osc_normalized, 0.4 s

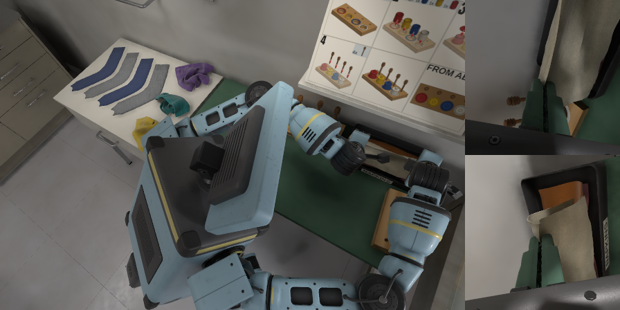R 744 -170 971, 57 35 -75, -63 -40 -67, 2. L 640 -15 972, 65 42 -63, -53 -34 -78, 2. Base. Camera 154 -360 1813, 9 51 -85, 91 -40 -15

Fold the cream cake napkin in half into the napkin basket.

[0.140, 0.017, -0.006, 0.093, -0.152, 0.005, 1.00, 0.149, 0.015, -0.004, 0.033, -0.055, -0.003, 1.00, 0.000, 0.000, 0.000]
